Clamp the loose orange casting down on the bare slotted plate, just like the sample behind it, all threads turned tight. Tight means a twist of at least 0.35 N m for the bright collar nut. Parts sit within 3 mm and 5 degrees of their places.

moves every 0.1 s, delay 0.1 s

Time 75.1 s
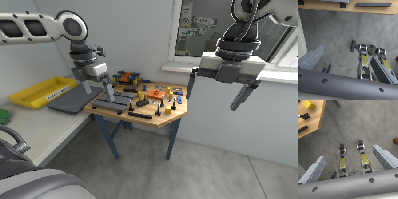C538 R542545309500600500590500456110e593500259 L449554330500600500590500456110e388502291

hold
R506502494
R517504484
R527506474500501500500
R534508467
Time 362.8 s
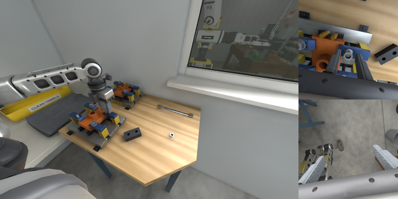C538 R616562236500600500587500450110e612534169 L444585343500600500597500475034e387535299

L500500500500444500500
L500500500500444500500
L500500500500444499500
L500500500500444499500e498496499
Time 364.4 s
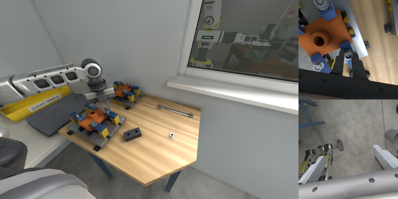C538 R616562236500600500587500450110e612534169 L444586343500600500596500528018e387535299

L500500500500554500500
L500500500500554500500
L500499500500554500500
L500499500500555500500
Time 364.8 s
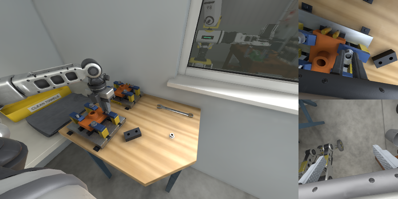C538 R616562236500600500587500450110e612534169 L444586343500600500587500450018e387535299

L500499500500555500500
L500500500500554500500
L500500500500554500500
L501500500500554500500
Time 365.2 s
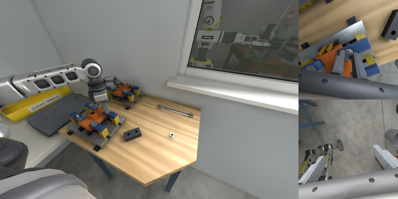C538 R616562236500600500587500450110e612534169 L444586343500600500524500403018e387535299

L501499500500554500500
L500499500500554500500
L500499500500554499500e498496499
L500499500500554499500
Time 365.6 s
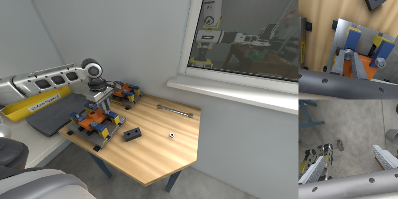C538 R616562236500600500587500450110e612534169 L444586343500600500447500415018e387535299

L500499500500554500500
L500499500500555500500
L500499500500555500500
L500499500500554500500
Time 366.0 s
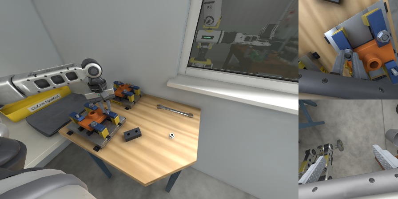C538 R616562236500600500586500450110e612534169 L444586343500600500402500480018e387535299

L500499500500554500500
L500499500500554500500
L500499500500550500500
L500499500500532500500
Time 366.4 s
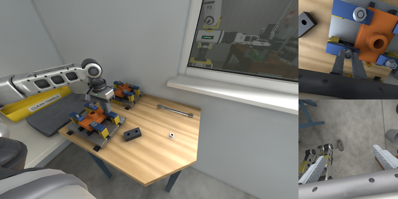C538 R616562236500600500587500450110e612534169 L444586343500600500417500556018e387535299

L500499500500512500500
hold
hold
L500499500500493500516
